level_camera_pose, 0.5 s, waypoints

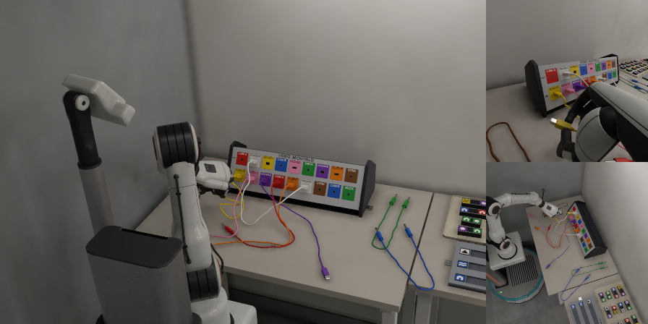R -174 1106 1753, -6 90 42, 97 -5 25, 0, tips 24 51 154, 26 80 157, 9 64 88, -15 61 79, -32 60 72. Base. Camera 1178, -3 50 87, 100 7 0
R456776688494590542597495525000t500500500i500500500m500500500r500500500l500500500 B500500500

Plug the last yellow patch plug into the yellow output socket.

R476755690474592530592533477000t502516493i503484491r500501500l501500500
